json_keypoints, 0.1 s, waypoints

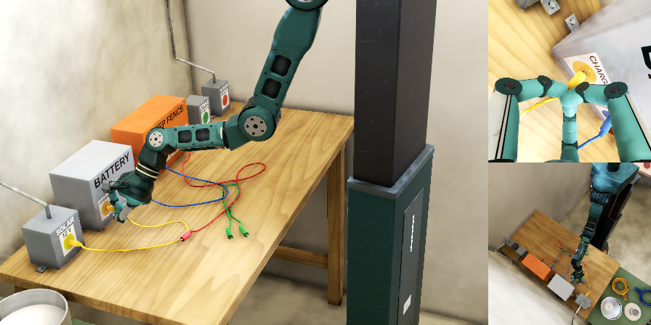R 552 211 50, 66 11 -74, 48 -82 32, 1, tips 0 -12 137, -3 -2 129, -10 6 138. Base. Camera -583 1210 983, 51 -71 -49, -83 -55 -6
{"arm": {"points": [472.0, 198.6, 138.9, 546.4, 219.9, 46.7, 556.6, 202.9, 53.3], "thumb": [0.0, -11.7, 137.1], "index": [-2.8, -1.6, 129.3], "middle": [-9.8, 5.7, 138.1]}, "base": [0.0, 0.0, 0.000]}

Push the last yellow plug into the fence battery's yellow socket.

{"arm": {"points": [473.4, 199.2, 139.5, 549.0, 220.2, 48.2, 558.7, 203.9, 54.7], "thumb": [0.0, -3.7, 132.4], "index": [0.6, 0.6, 131.4], "middle": [1.1, -0.3, 130.2]}, "base": [-0.1, 0.0, 0.001]}
